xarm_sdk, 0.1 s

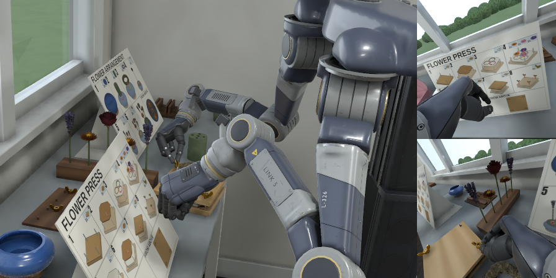R 381 -391 71, -24 73 -64, 97 23 -11, 0, tips 16 38 124, 17 51 125, 6 45 63, -11 43 56, -22 41 51. L 360 113 176, 4 -25 -97, -98 -17 0, 0, tips 14 -38 125, 16 -55 126, 6 -43 74, -10 -40 66, -22 -39 60. Base. Camera 355 1092 730, -4 -93 -37, -100 1 9
right.set_servo_cartesian([380.6, -390.6, 70.7, -170.3, -49.4, 95.8])
right.set_gripper_position(0)
right.move_thumb(15.7, 37.9, 123.7)
right.move_index(17.0, 51.2, 125.4)
right.move_middle(6.4, 45.3, 62.6)
right.move_ring(-10.5, 43.3, 55.6)
right.move_little(-22.0, 41.4, 50.5)
left.set_servo_cartesian([359.8, 112.6, 176.0, 179.9, -14.9, -79.9])
left.set_gripper_position(0)
left.move_thumb(14.5, -38.0, 124.8)
left.move_index(16.1, -55.3, 125.7)
left.move_middle(6.1, -43.2, 74.0)
left.move_ring(-10.0, -40.1, 65.9)
left.move_little(-21.7, -39.2, 59.7)
base.move(0.0, 0.0, 0.0)

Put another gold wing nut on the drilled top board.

right.set_servo_cartesian([379.5, -388.4, 67.9, -170.7, -48.8, 96.1])
right.move_thumb(17.4, 46.8, 120.7)
right.move_index(18.7, 42.3, 121.6)
right.move_middle(6.4, 44.5, 63.0)
right.move_ring(-10.8, 43.6, 55.3)
right.move_little(-21.2, 40.6, 51.1)
left.set_servo_cartesian([359.7, 112.7, 176.0, 179.9, -14.9, -80.0])
left.move_thumb(14.6, -37.7, 124.7)
left.move_index(15.4, -55.4, 125.7)
left.move_little(-21.4, -39.2, 59.8)
base.move(0.0, -0.1, 0.0)
